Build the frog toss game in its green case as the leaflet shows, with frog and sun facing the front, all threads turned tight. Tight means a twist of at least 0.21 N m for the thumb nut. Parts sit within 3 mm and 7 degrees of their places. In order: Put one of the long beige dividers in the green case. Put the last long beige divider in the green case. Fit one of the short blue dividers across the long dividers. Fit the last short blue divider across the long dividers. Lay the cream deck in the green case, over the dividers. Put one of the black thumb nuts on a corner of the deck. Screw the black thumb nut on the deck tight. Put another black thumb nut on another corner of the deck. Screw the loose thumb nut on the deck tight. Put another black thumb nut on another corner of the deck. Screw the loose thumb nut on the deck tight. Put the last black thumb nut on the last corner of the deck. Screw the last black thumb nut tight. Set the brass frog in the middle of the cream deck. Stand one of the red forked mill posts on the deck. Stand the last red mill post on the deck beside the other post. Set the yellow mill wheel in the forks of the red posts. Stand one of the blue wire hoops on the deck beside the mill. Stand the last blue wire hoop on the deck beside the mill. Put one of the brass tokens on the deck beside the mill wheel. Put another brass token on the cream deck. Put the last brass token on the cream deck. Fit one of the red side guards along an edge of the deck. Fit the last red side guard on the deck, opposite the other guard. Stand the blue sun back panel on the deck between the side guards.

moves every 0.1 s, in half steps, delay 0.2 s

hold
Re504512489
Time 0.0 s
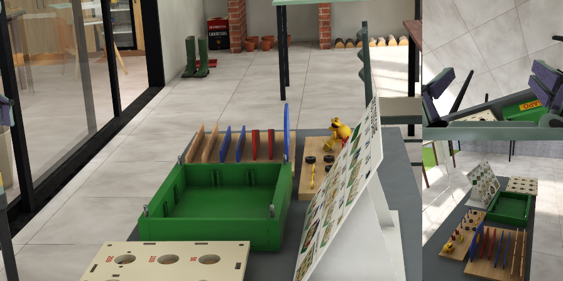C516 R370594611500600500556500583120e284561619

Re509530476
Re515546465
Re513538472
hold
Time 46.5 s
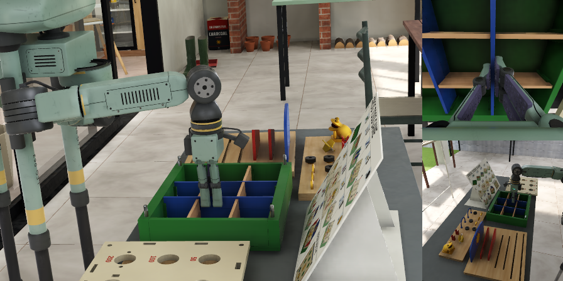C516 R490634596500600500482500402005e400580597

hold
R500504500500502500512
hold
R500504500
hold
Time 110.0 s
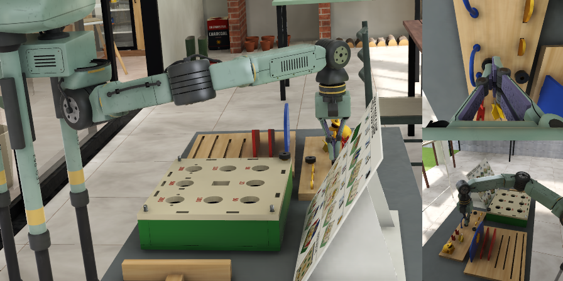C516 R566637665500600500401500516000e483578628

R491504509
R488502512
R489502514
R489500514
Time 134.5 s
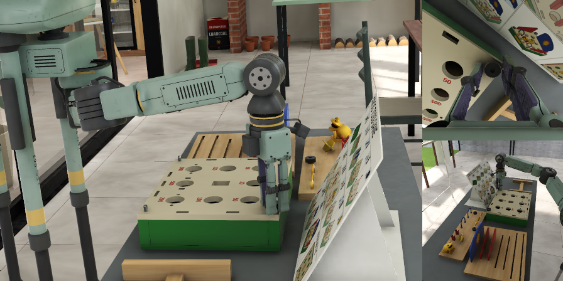C516 R519625564500600500550500413034e437581598

R500500500500386500500
R500500500500388500500
R500500500500386500500
R500500500500388500500
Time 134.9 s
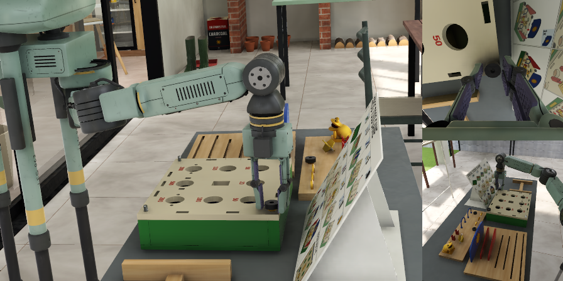C516 R519624564500600500594500467034e437581598

R500500500498386501500
R500500500498388501500
R500500500500412500500
R500500500500454500500
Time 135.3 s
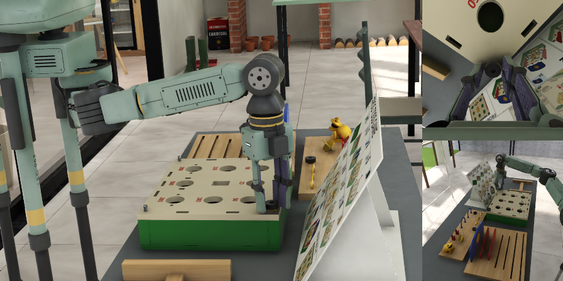C516 R519624564500600500583500556034e437582598

hold
hold
R500500500500502500466
hold
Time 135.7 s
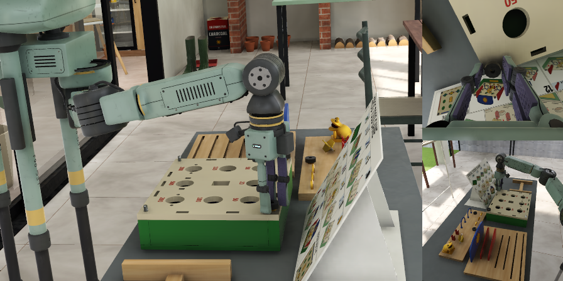C516 R519624565500600500554500584034e437583598

hold
hold
hold
hold
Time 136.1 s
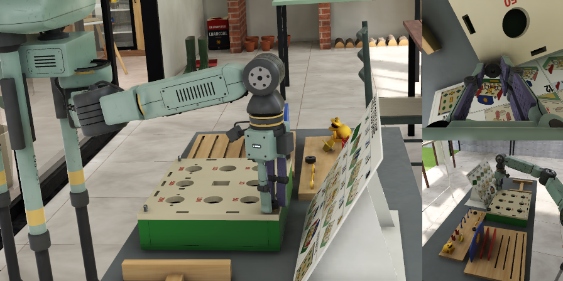C516 R519625564500600500555500584026e437583598

hold
hold
R500500500500524500500
R500500500500568500500
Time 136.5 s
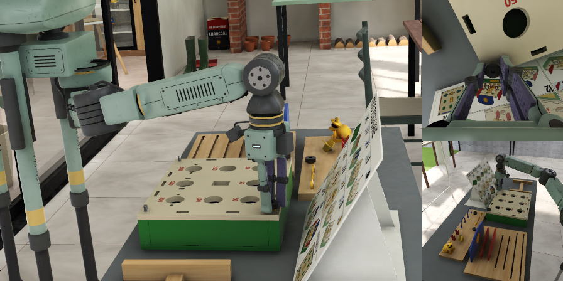C516 R519625564500600500555500584025e437583598

R500500500502600499500
R500500500502612499500e502504499
R500500500500612500500
R500500500500612500500
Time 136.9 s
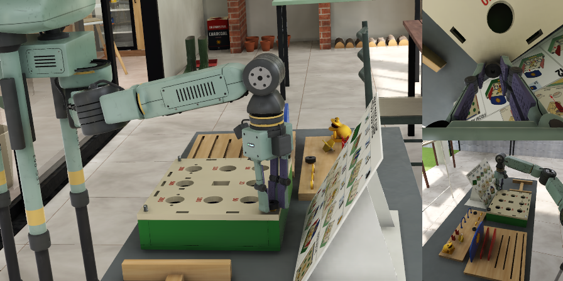C516 R519625565500600500584500555025e437582598

R500500500500614500500
R500500500500614500500
R499500498500612500500
R499500498500614500500
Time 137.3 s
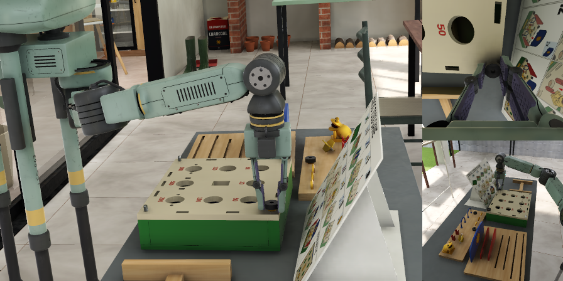C516 R519625565500600500597500476025e437582598

R499500498500616500500
R499500498500616500500
R497500499500612500500
R497498499500614500500
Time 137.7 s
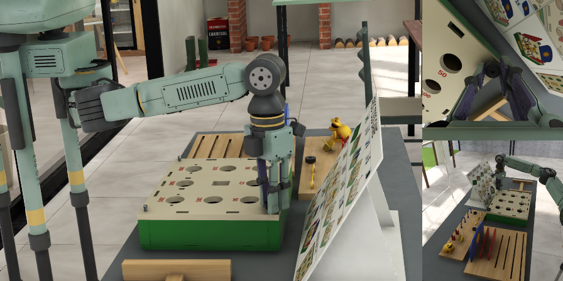C516 R519625565500600500548500412025e437581598

R497498499500614500500
R497498499500614500500
R497498499500614500500
R497498499500614500500
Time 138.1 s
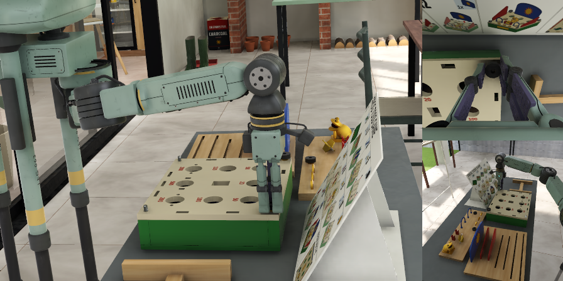C516 R519625565500600500479500402025e437580598

R498498501500614500500
R498498501500614500500
R496498502502614499500e497498499
R496498502502614499500
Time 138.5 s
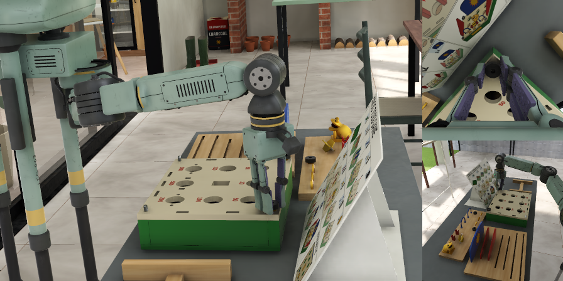C516 R519625564500600500409500458025e437578599

R498498501500614500500
R498498501500614500500
R499498503500614500500
R499498503500612500500
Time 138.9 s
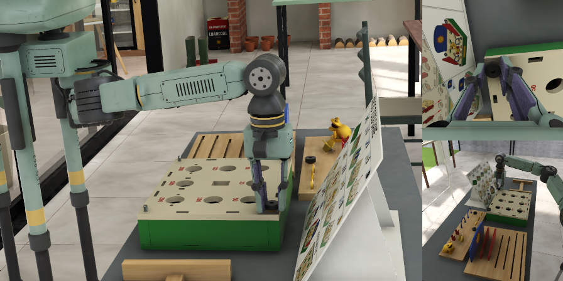C516 R519625564500600500408500538025e437577599

R499498503500614500500
R499498503500614500500
R499498503500588500500
R501498502500544500500
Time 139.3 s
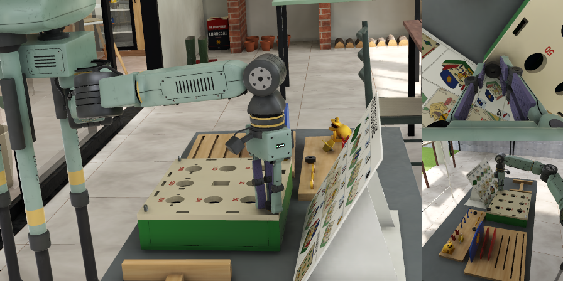C516 R519625564500600500456500590025e436575599

hold
hold
R501498502500500500510
R501498502500500500509
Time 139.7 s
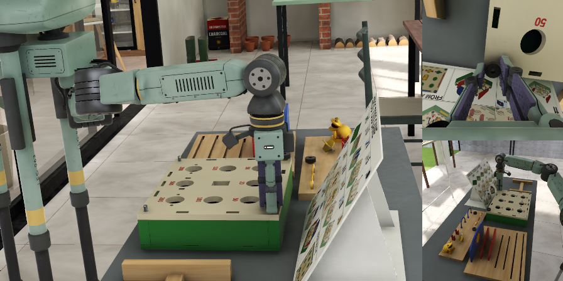C516 R519625564499600500505500600025e437573600

hold
hold
R499500498500492500500
R499500498500454500500
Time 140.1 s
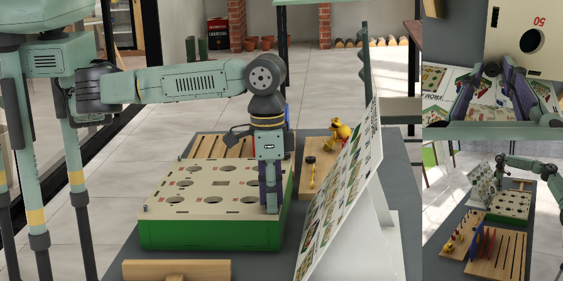C516 R519624565500600500505500600034e437573600

R498500501500414500500
R500500500500392500500
R500500500500388500500
R500502500500388500500
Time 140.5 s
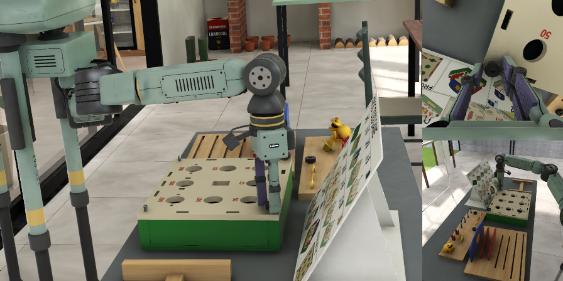C516 R519624565500600500474500596034e436574600

R500502500500386500500
R500500500500386500500
R500498500500386500500
R500500500500386500500
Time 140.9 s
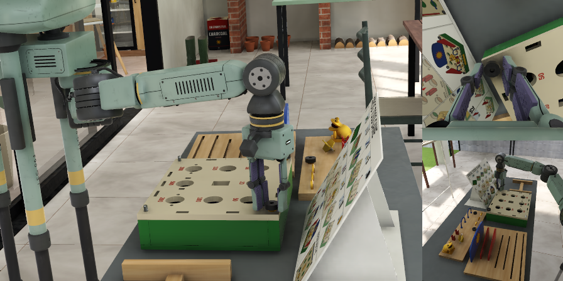C516 R519625565500600500412500547034e436576599

R500502500500388500500
R500500500500386500500
R500500500500386500500
R500500500500386500500
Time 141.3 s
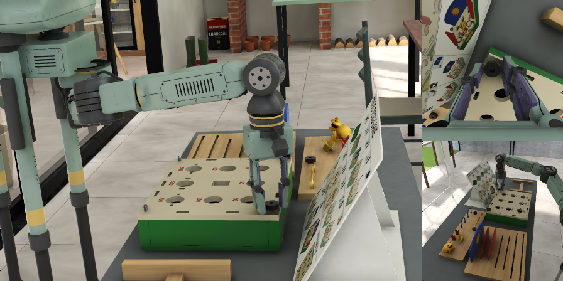C516 R519625564500600500405500467034e437578599

R500500500500386500500
R500500500500386500500
R500500500500388500500
R500500500500388500500
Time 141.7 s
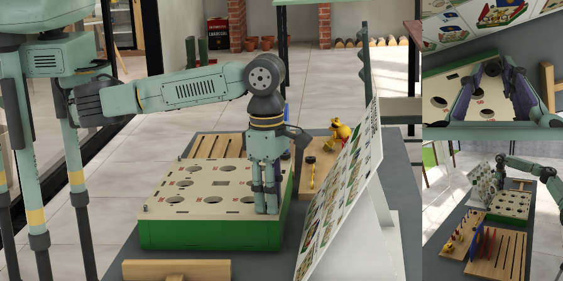C516 R519624564500600500460500408034e437579598

R500500500500386500500
R500500500500386500500
R500500500500386500500
R500500500499386498500
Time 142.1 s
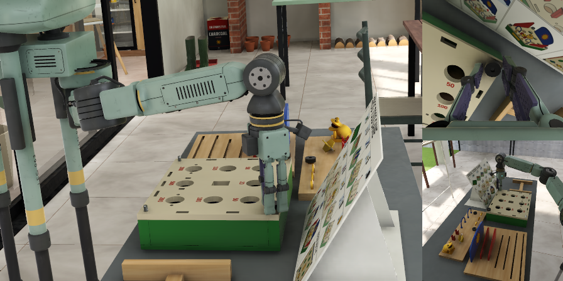C516 R519625564500600500540500408034e437580598

R500500500499386498500
R500500500500386500500
R500500500498386501500
R500500500498386501500
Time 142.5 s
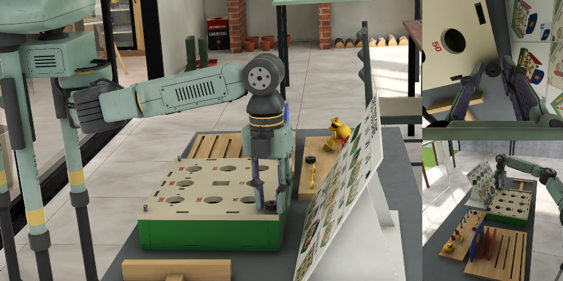C516 R519624564500600500594500467034e437582598

R500500500500386500500
R500500500500388500500
R500500500500396500500
R500500500500434500500
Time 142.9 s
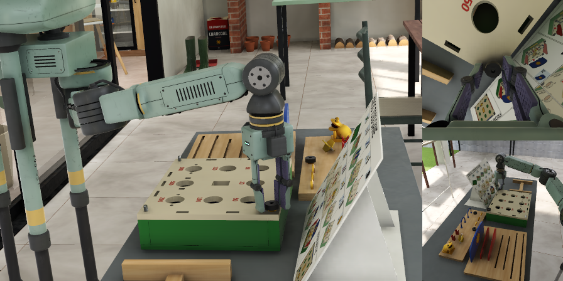C516 R519624565500600500588500547034e437582598

R500500500500474500500
hold
R500500500500500500466
hold
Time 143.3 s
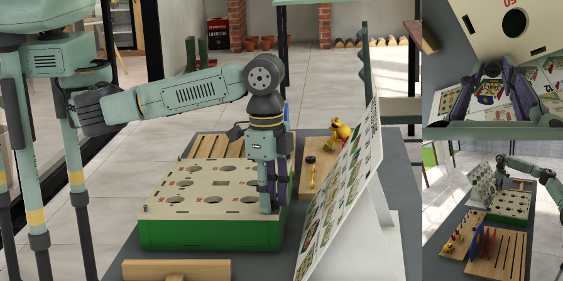C516 R519625565500600500554500584034e437583598

hold
hold
hold
hold
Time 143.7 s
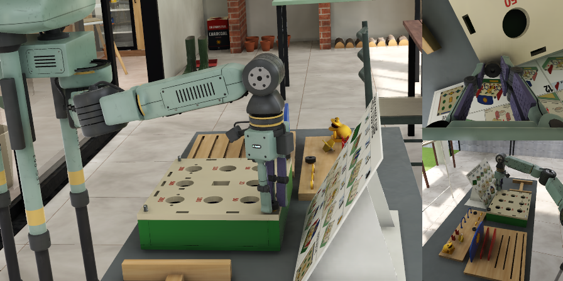C516 R519625565500600500554500584026e437583598

hold
hold
R500500500500508500500
R500500500500546500500
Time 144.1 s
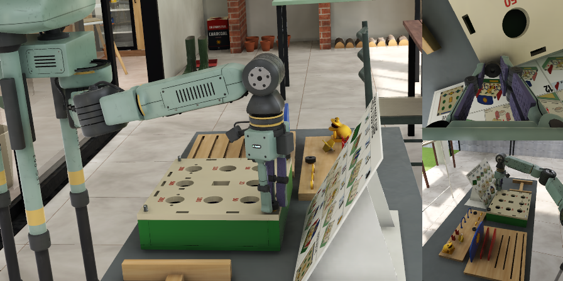C516 R519625565500600500554500584025e437583598

R500500500500588500500
R500500500500608500500e502502499
R500500500500612500500
R499500498500614500500
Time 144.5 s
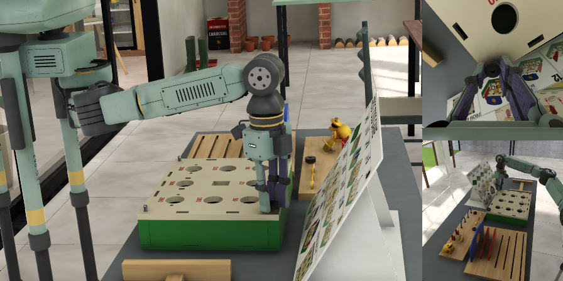C516 R519625565500600500578500562025e437582598

R499500498500612500500
R499500498500614500500
R499500498500614500500
R499500498502612499500
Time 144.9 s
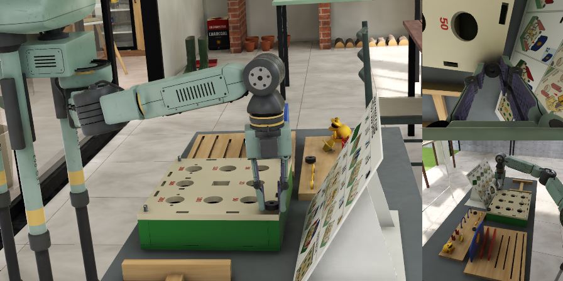C516 R519625565500600500599500486025e437582598

R497500499502616499500
R497500499502616499500
R497500499501614502500
R497500499501614502500
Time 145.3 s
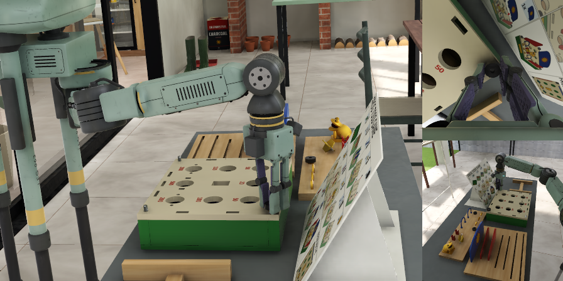C516 R519625565500600500558499418025e437581598

R498500501502614499500
R498498501502612499500
R498498501502612499500
R498498501502614499500
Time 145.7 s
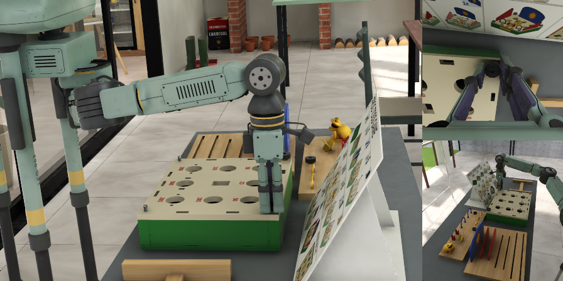C516 R519625564500600499478499402025e437580598

R498498501502612499500e500500500
R498498501502614499500
R498498501502616499500
R498498501502614499500
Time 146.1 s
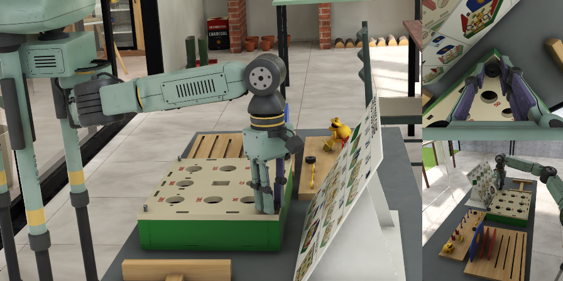C516 R519625564500600499414499448025e437579598

R498498501502614499500
R499498503499612498500
R499498503499614498500
R499498503500614500500
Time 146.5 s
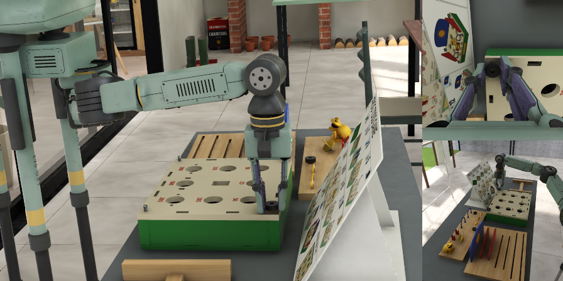C516 R519625564499600500404500528025e437577599

R500498500500612500500
R500498500500614500500
R500498500499606498500
R500498500499566498500
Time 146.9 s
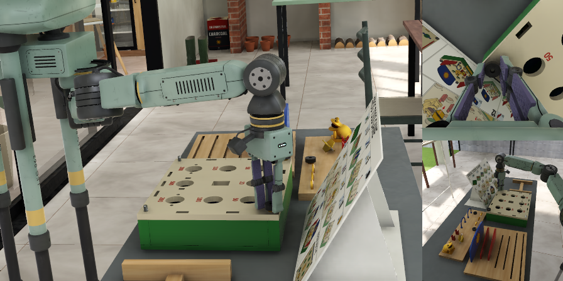C516 R519625564499600500447500585025e437575599

R500498500500526500500
hold
hold
hold
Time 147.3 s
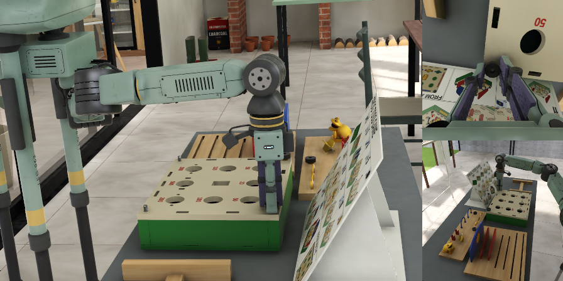C516 R519625564500600500505500600025e436574600

hold
hold
R500496500
hold
hold
R499496498500500500510
R499496498500500500509
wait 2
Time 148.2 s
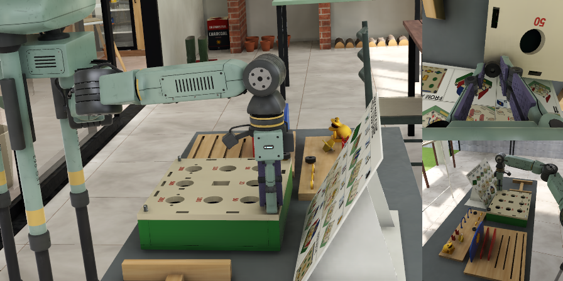C516 R519625564500600500505500600027e437574600

R501502502500476500500
R500500500500434500500
R500500500500402500500
R500500500500392500500
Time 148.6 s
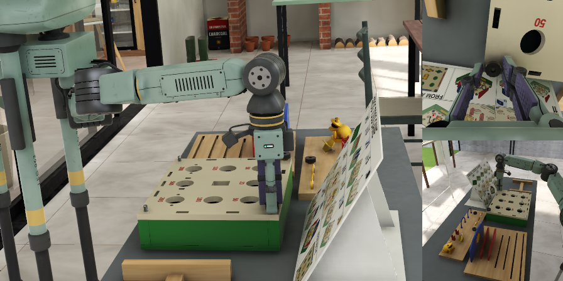C516 R519624564500600500500500600034e437574600

R500502500500394500500
R500502500500392500500
R500500500500392500500
R500500500500392500500
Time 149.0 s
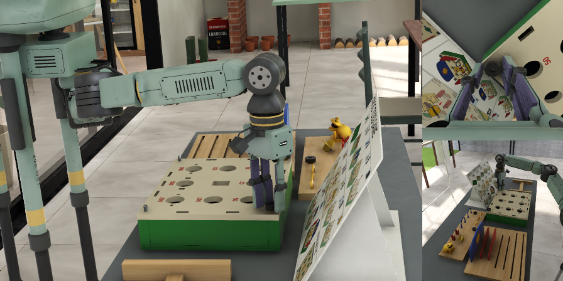C516 R519624564500600500432500574034e437575599

R500500500500390500500
R500500500500390500500
R500500500500392500500
R500500500499390498500
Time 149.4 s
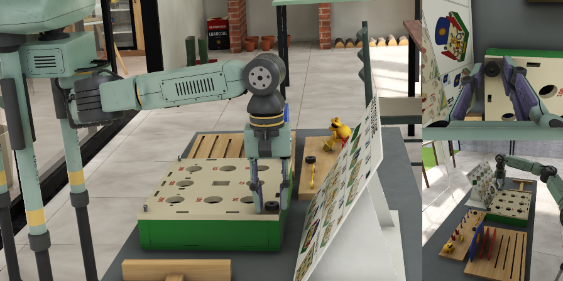C516 R519624564500600500400500505034e437577599

R500500500500392500500
R500500500500392500500
R500500500500392500500
R500500500500392500500
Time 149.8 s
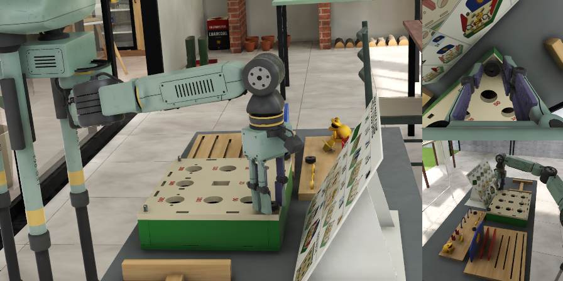C516 R519624564500600500426500433034e437579598

R500500500500392500500
R500500500500392500500
R500500500500392500500
R500500500500390500500
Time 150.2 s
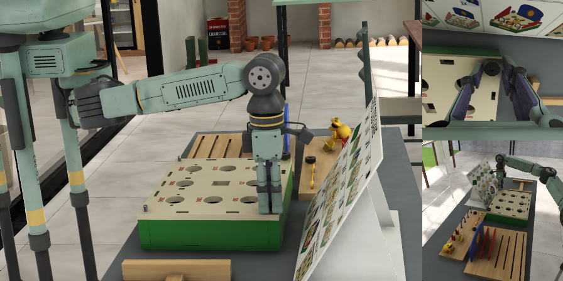C516 R519624564500600500496500400034e437580598

R500500500500394500500
R500500500500392500500
R500500500500394500500
R500500500500392500500
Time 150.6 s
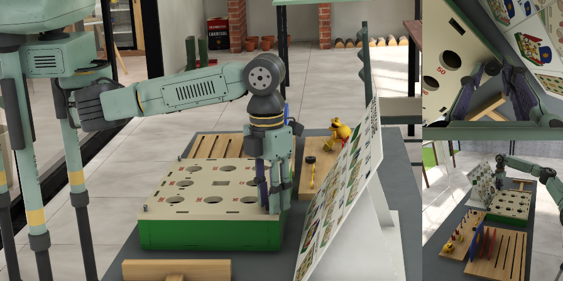C516 R519624564500600500568500427034e437581598

R500500500500414500500
R500500500500456500500
hold
hold
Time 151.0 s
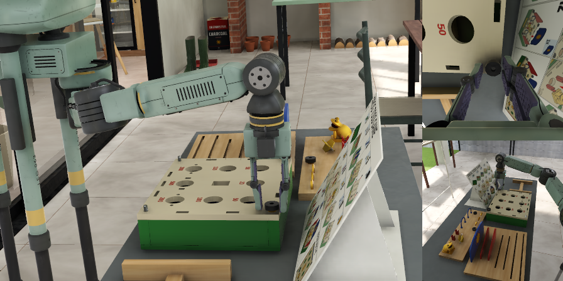C516 R519624564500600500599500490034e437582598

R500500500500500500466
hold
hold
hold
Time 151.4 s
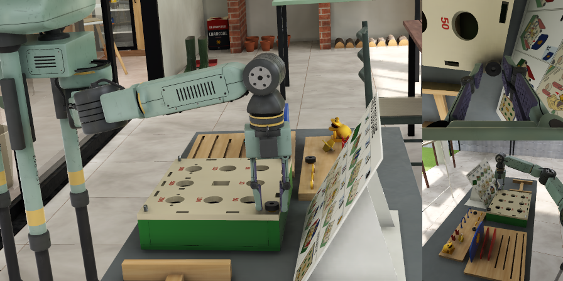C516 R519624564500600500600500495034e437582598

R498500501
hold
hold
hold
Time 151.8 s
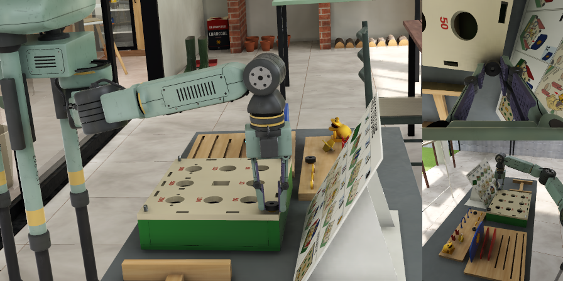C516 R519624564500600500600500495025e437582598

R498500501500524500500
R498500501500566500500
R498500501500600500500
R498500501500608500500e497502499
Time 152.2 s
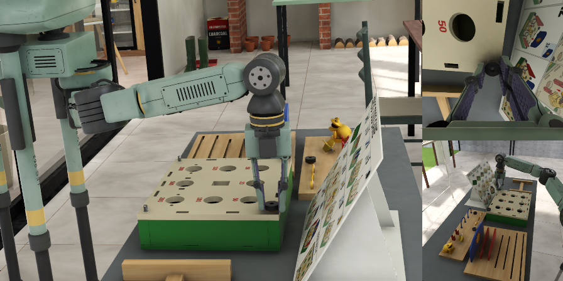C516 R519624564500600500599500483025e437582598

R498500501500608500500
R498500501500610500500
R500500500500610500500
R500500500500612500500
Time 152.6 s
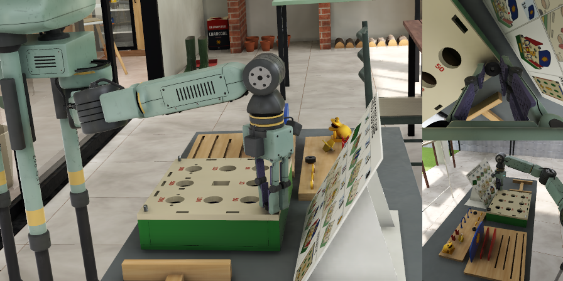C516 R519624564500600500559500419025e437582598

R500500500500608500500
R500500500500610500500
R499500498500610500500
R499500498500610500500
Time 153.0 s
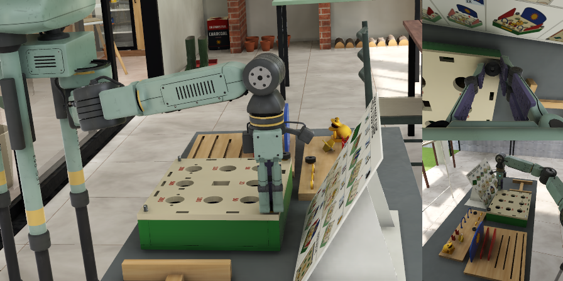C516 R519624564500600500483500401025e437580598

R499500498500612500500
R499500498500610500500
R499500498500608500500
R499498498500612500500
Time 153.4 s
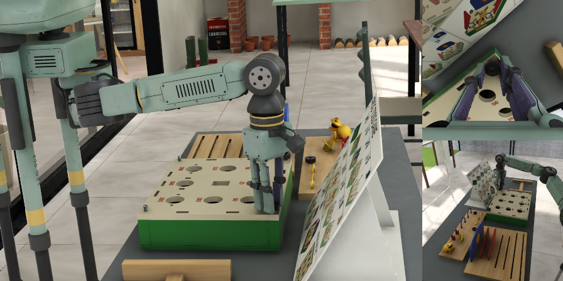C516 R519624565500600500418500443025e437579598

R499498498500612500500
R499498498500608500500
R499498498500608500500
R497498497500610500500e496500500
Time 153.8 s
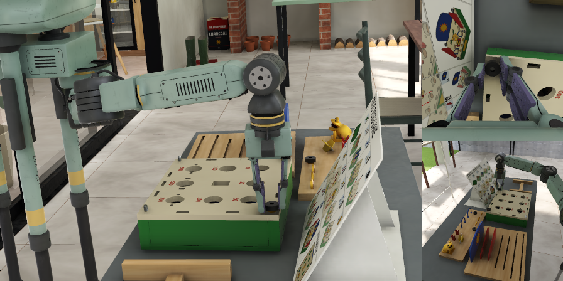C516 R519624565500600500402500519025e437577599

R497498497500586500500
R497498497500544500500
hold
hold
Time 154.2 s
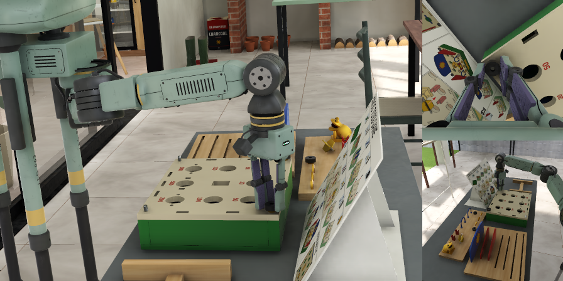C516 R519624565500600500434500575025e437577599

R497498499498504501513
hold
hold
hold
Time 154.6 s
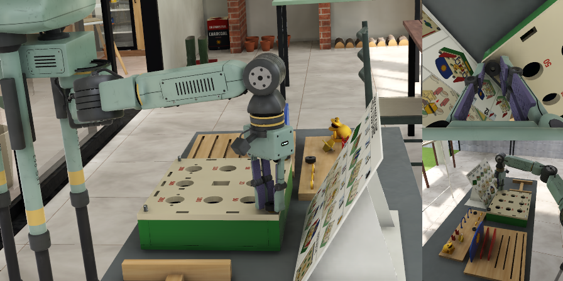C516 R519624564500600500436500577027e436576599

hold
hold
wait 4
R500502500
hold
